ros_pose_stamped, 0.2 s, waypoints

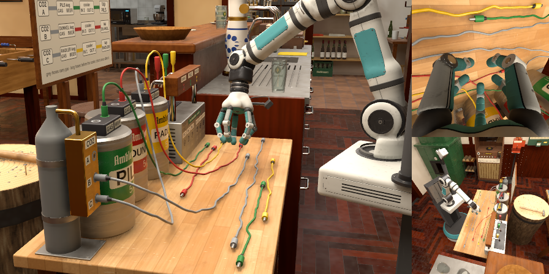R 484 113 132, -14 37 -92, 59 78 22, 49, tips 0 -33 147, 31 -10 146, 19 27 147, -19 26 146, -31 -10 146. Base. Camera -281 1355 547, 56 -79 -27, -82 -58 0
pose: {position: {x: 0.4844, y: 0.1128, z: 0.1322}, orientation: {x: -0.294, y: -0.935, z: -0.157, w: 0.124}}
gripper: {position: 0.0491}
thumb: {thumb_x: 0.0000, thumb_y: -0.0326, thumb_z: 0.1466}
index: {index_x: 0.0312, index_y: -0.0102, index_z: 0.1465}
middle: {middle_x: 0.0193, middle_y: 0.0266, middle_z: 0.1467}
ring: {ring_x: -0.0188, ring_y: 0.0262, ring_z: 0.1464}
little: {little_x: -0.0307, little_y: -0.0104, little_z: 0.1462}
base: {forward: 0.0000, left: 0.0000, turn_left: 0.000}

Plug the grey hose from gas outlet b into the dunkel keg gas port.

pose: {position: {x: 0.4932, y: 0.0828, z: 0.1246}, orientation: {x: -0.219, y: -0.962, z: -0.127, w: 0.104}}
gripper: {position: 0.0490}
thumb: {thumb_x: 0.0000, thumb_y: -0.0333, thumb_z: 0.1466}
index: {index_x: 0.0313, index_y: -0.0102, index_z: 0.1464}
middle: {middle_x: 0.0194, middle_y: 0.0266, middle_z: 0.1467}
ring: {ring_x: -0.0189, ring_y: 0.0262, ring_z: 0.1464}
little: {little_x: -0.0308, little_y: -0.0105, little_z: 0.1461}
